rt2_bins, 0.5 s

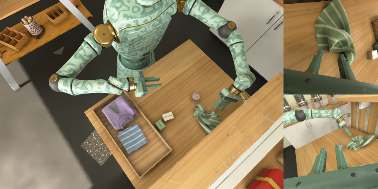R 470 -137 275, 32 90 -31, 94 -33 0, 22. L 723 148 56, 20 -62 -76, -51 -73 46, 37. Base. Camera 712 -375 1011, -30 18 -94, 53 85 -1

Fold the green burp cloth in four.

0 128 128 128 128 128 128 204 134 117 128 146 96 88 176 128 128 128
